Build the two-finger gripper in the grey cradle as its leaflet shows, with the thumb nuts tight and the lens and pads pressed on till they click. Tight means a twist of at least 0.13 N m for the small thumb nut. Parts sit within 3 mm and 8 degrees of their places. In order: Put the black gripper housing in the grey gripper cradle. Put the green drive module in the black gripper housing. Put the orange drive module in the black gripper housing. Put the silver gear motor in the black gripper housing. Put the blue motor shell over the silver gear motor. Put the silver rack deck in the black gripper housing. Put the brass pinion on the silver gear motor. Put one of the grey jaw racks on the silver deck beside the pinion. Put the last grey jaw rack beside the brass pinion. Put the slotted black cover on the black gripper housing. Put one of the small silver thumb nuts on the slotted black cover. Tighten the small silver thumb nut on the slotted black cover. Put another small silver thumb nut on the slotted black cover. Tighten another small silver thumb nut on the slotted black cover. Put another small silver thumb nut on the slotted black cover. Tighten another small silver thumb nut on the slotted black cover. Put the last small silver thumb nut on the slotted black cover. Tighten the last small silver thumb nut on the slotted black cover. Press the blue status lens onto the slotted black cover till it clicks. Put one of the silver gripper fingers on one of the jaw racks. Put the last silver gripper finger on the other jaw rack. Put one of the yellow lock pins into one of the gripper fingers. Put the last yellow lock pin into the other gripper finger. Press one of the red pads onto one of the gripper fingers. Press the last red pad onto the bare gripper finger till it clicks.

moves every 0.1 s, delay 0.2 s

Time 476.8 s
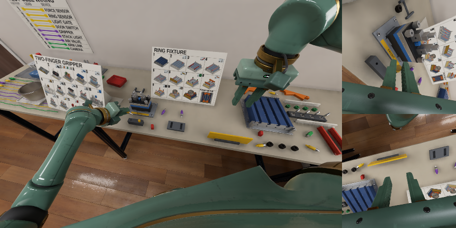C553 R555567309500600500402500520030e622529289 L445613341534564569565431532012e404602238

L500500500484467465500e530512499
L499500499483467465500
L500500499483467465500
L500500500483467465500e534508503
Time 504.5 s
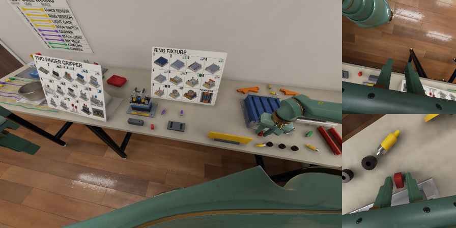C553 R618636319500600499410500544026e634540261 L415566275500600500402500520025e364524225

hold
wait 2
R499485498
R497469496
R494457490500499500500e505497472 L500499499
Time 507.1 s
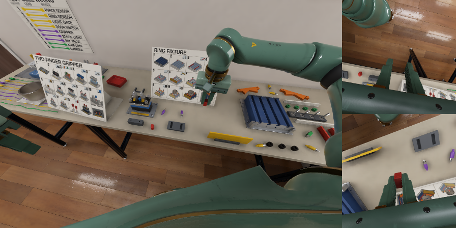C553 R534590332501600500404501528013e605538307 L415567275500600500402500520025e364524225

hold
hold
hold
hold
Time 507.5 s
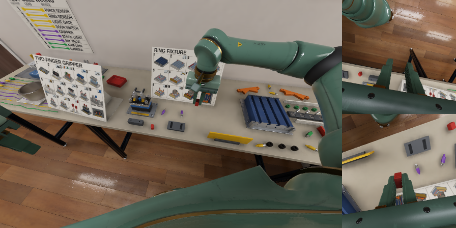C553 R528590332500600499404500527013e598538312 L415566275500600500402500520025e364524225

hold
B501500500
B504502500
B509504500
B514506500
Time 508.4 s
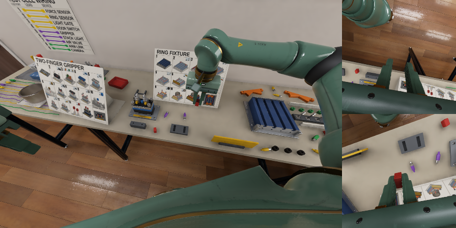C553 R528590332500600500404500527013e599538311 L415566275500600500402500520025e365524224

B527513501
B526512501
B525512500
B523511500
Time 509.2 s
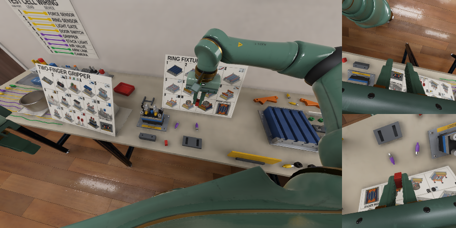C553 R528590332500600499404500527013e599538311 L415567275500600500402500520025e365524224

hold
hold
hold
hold
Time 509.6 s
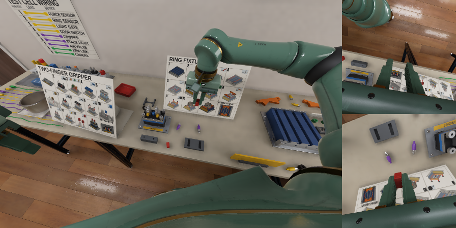C553 R528590332500600499404500527013e598538312 L415566275500600500402500520025e364524225

hold
hold
R486501501500499500500
R469502504
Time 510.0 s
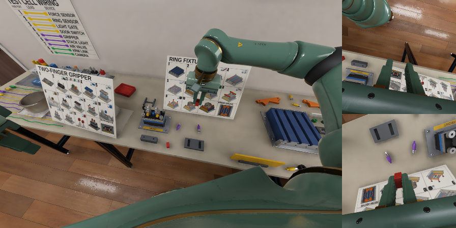C553 R528590332500600499404500527013e598538312 L415567275500600500402500520025e364524225

R455503506500498500500
R449504507501497500500
R447504506501497501500
R446503506501498501500
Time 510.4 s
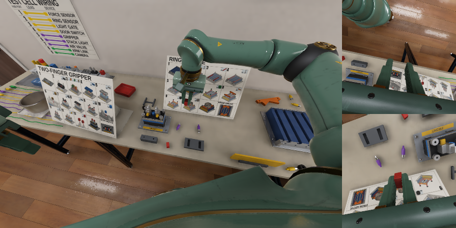C553 R513591334501600499403501525013e587538317 L415567275500600500402500520025e364524225

R447504507501498501500
R451505507501497501500
R464510504e464509500
R479515502501498501500
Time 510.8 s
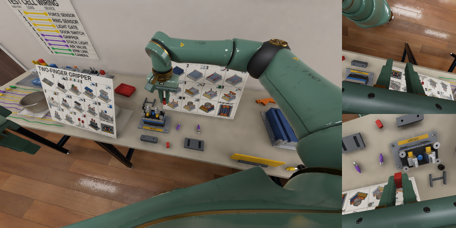C553 R490593337501600499402501521013e564539323 L415567275500600500402500520025e364524225

R491511501
hold
hold
hold
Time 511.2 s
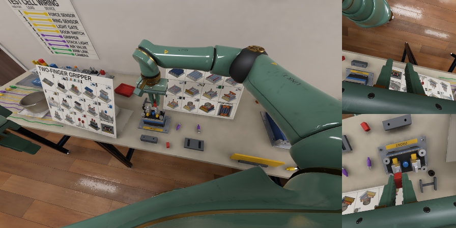C553 R482598338500600500402500519013e553542323 L415567275500600500402500520025e364524225

hold
R501502499
R501504498500499500500
R500504497
R500504497
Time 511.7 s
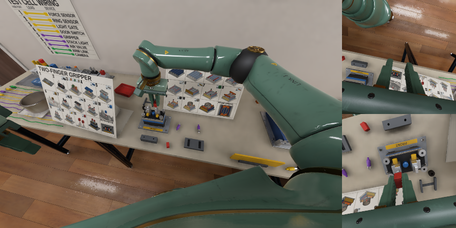C553 R482599338500600500402500519013e553543323 L415567275500600500402500520025e364524225

R500504498
R501503500
R501503500
R500505499
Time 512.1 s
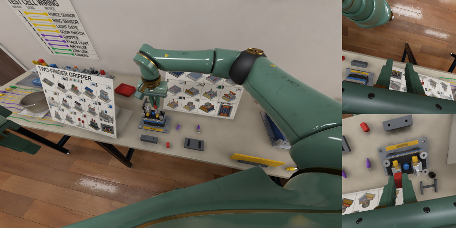C553 R482600337500600500402500518013e553544323 L415567275500600500402500520025e364524225

R500505499
R500505500
R500505500
R500505500
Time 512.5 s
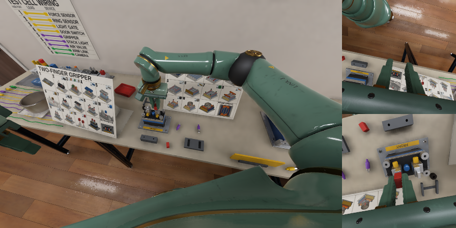C553 R482603337500600500402500518013e553545322 L415567275500600500402500520025e364524225

R501505500
R501505499
hold
hold
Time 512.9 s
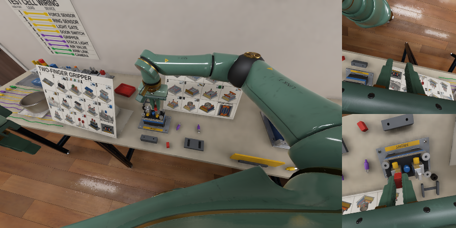C553 R482604337500600500402500518013e553546322 L415567275500600500402500520025e364524225

R500500500
hold
hold
hold
R500500500500500500514
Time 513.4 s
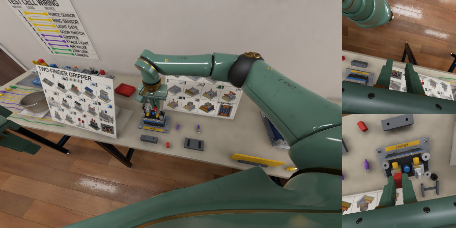C553 R482604337500600500402500518013e553546322 L415567275500600500402500520025e364524225

R500500500500500500510
hold
hold
R501499499
R501489499
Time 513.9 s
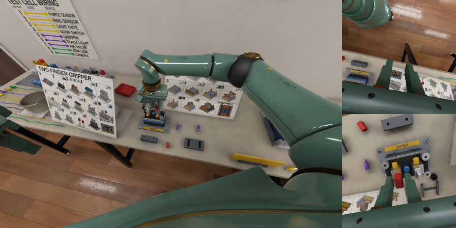C553 R482605337500600500402500518023e553546322 L415567275500600500402500520025e364524225

R501478499
R502476495500504500500
R505481488500509500505
R509489480500513500500
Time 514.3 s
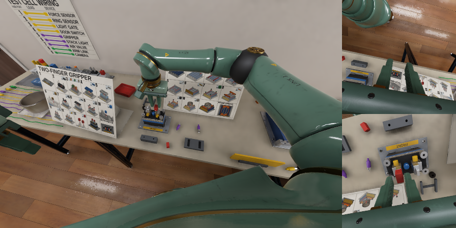C553 R482599337500600500402500519023e554543323 L415567275500600500402500520025e364524225

R512496473500516500500
R514499469500518500500
R514500468499518500500e513511499
R514500468499518500500e511513498
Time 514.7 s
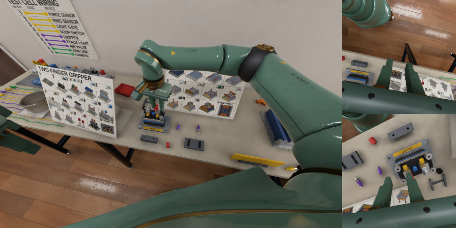C553 R486595327500600501408500539028e558542323 L415567275500600500402500520025e364524225

R514501469500518500500
R513503472500518500500
R511507475499518500504
R508513480499517499500
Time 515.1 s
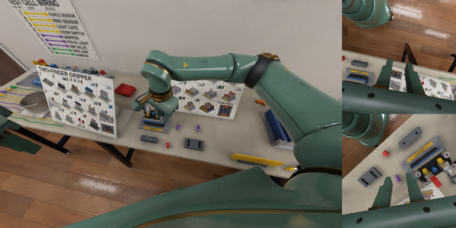C553 R492595314500600501423499563028e564547322 L415567276500600500402500520025e364524225

R506519485499517499500
R504524491500518500500
R503529495500518500500
R501532498500517500500
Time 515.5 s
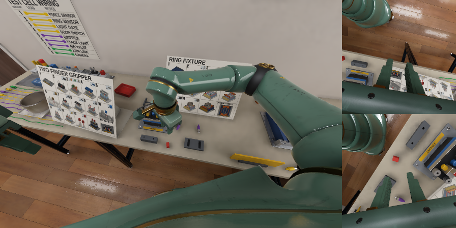C553 R496602306500600500442500582032e566553321 L415567276500600500402500520025e364524225

R500533499500517500504e502516495
R500533499500518500500e502513496
R501533500500518501500e502512496
R501530499500516501500e502510496
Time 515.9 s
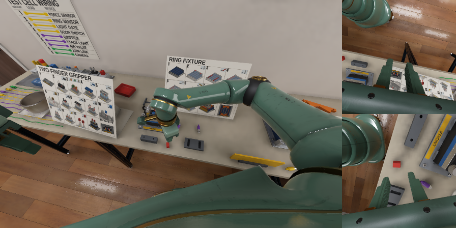C553 R496616306501600500467501594036e567562318 L415567275500600500402500520025e364524225

R501526500501514500500e500508497
R500517500501509500500e499505498
R500506499500503500503
hold
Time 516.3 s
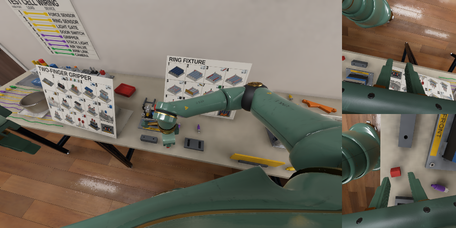C553 R496629306501600500489500599036e567566317 L415567275500600500402500520025e364524225

R500499500500500501495
hold
hold
R500506496
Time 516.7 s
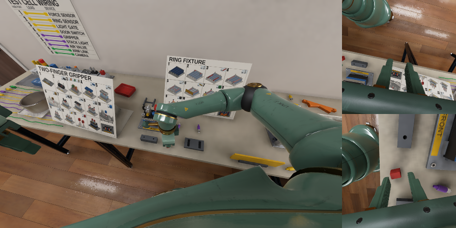C553 R496629306500600500491500600034e568567316 L415567275500600500402500520025e364524225

R499512493
R499515495500501500500e496504498
R500514498e497500500
R501509500e498499501
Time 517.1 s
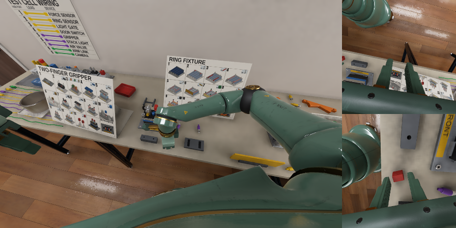C553 R496633304500600500491500600034e567569316 L415567275500600500402500520025e364524225

hold
hold
R500499500500500500466
hold
hold
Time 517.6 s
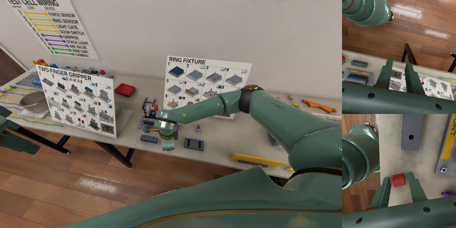C553 R496636304500600500492500600034e566569316 L415567275500600500402500520025e364524225

hold
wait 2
R500485500
R500468500
R500456500500502500500
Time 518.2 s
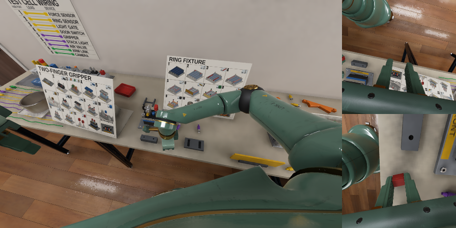C553 R496636304500600500492500600021e566568316 L415567275500600500402500520025e364524225

R500449500500504500500
R500446500500505499500
R499446501500505499500
R495447506499506500500
